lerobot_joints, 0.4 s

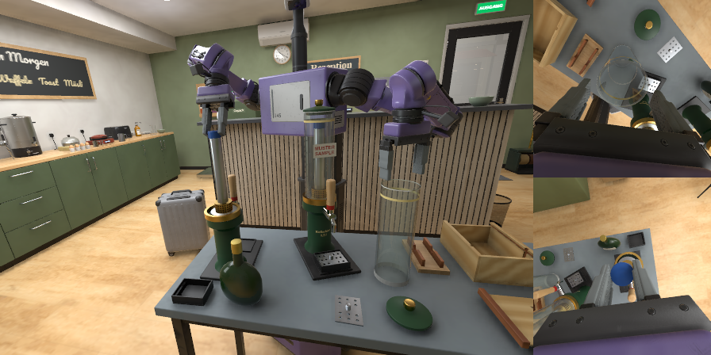R joints 124 14 67 94 86 66 27, 537 56 439, 38 24 -89, 52 -85 -1, 33. L joints 132 130 60 135 17 145 12, 272 463 315, 0 0 -100, 87 -50 0, 94. Torso joints 837. Base. Camera 924 621 498, -69 -67 -29, -68 73 -7
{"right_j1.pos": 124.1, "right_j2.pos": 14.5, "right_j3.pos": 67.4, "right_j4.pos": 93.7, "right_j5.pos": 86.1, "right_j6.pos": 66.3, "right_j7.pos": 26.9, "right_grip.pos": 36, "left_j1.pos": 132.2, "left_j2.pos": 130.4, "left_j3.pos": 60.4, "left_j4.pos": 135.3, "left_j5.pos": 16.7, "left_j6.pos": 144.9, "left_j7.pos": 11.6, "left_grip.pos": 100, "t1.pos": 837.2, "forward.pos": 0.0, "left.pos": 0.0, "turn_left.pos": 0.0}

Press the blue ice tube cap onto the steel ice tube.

{"right_j1.pos": 124.2, "right_j2.pos": 14.9, "right_j3.pos": 67.8, "right_j4.pos": 93.7, "right_j5.pos": 86.2, "right_j6.pos": 66.3, "right_j7.pos": 26.7, "right_grip.pos": 54, "left_j1.pos": 132.3, "left_j2.pos": 130.4, "left_j3.pos": 60.1, "left_j4.pos": 135.2, "left_j5.pos": 16.6, "left_j6.pos": 144.8, "left_j7.pos": 11.6, "left_grip.pos": 100, "t1.pos": 837.9, "forward.pos": 0.0, "left.pos": 0.0, "turn_left.pos": 0.0}
